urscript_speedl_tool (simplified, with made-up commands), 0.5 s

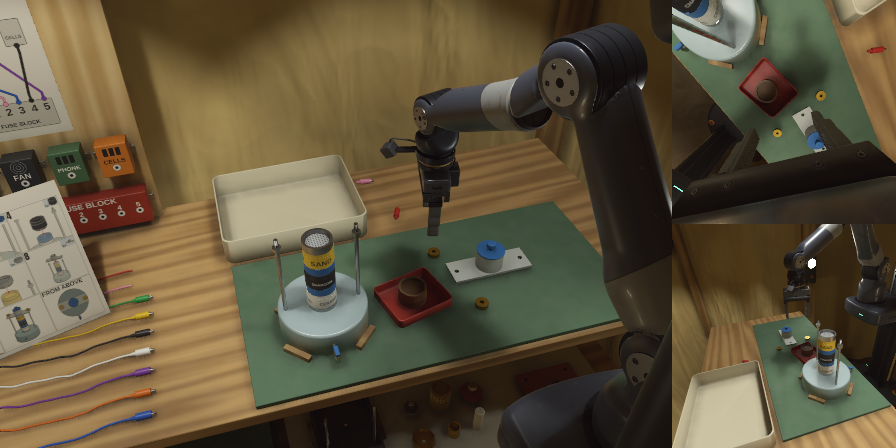R 146 747 915, -1 100 0, 1 0 100, 78. Base. Camera 1761, -3 64 77, 100 5 0

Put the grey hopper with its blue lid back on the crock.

speedl(in_tool([-0.196, 0.074, 0.108, 0.00, -0.01, -0.21]), a=5)
rq_move(75)
set_base([0.000, 0.000, 0.000])
